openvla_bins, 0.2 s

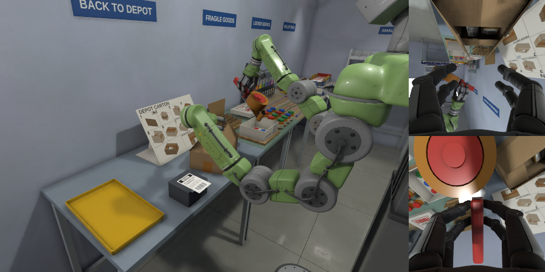R 224 -251 1247, -23 77 59, -83 17 -54, 15, tips 18 -15 146, 18 16 146, -18 16 146, -18 -15 146. L 34 -57 1017, 27 4 96, -95 -15 27, 75, tips 18 46 146, 18 -45 146, -18 -46 146, -18 46 146. Base. Camera 614, 3 -91 -41

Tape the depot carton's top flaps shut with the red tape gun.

128 128 128 128 128 128 0 128 128 128 128 128 128 128 128 128 128 128 128 128 128 128 128 128 128 152 128 128 128 128 128 128 128 128 128 128 128 128 128 128 128
